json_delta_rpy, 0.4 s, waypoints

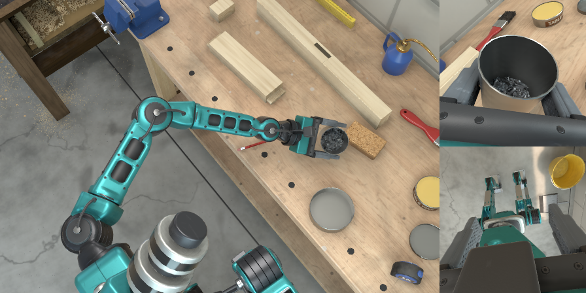R 269 -92 324, 0 0 -100, 0 -100 0, 94. L 695 94 118, 72 -56 -40, -69 -54 -48, 75. Camera 172 -197 1364, 20 35 -92, 79 -61 -6

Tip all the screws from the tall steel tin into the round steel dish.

{"right": {"position": {"x": -0.2, "y": -0.1, "z": 0.1}}, "left": {"position": {"x": -27.0, "y": -58.8, "z": -11.7}, "rotation": {"roll": 8.3, "pitch": -5.6, "yaw": -10.7}, "grip": 0.69}}
